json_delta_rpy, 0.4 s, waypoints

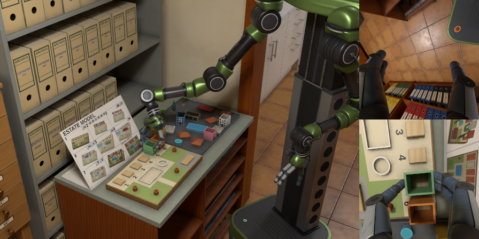R 653 -323 863, 34 18 -92, 49 -87 1, 51, tips 0 -34 145, 12 34 147, -12 34 146. L 236 215 828, 43 0 -90, -90 1 -43, 126, tips 0 75 145, 12 -74 147, -12 -74 147. Base. Camera 1456 1282 2095, -44 -73 -52, -86 52 0

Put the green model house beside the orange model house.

{"right": {"position": {"x": 0.2, "y": 0.1, "z": -6.9}, "rotation": {"roll": -0.4, "pitch": 0.2, "yaw": 0.0}, "grip": 0.29, "thumb": {"thumb_x": 0.0, "thumb_y": 12.4, "thumb_z": -2.4}, "index": {"index_x": 0.0, "index_y": -11.7, "index_z": -2.0}, "middle": {"middle_x": 0.0, "middle_y": -11.7, "middle_z": -2.0}}, "left": {"position": {"x": 0.1, "y": -0.1, "z": 0.0}}, "base": {"forward": 0.0, "left": -0.1, "turn_left": 0.0}}
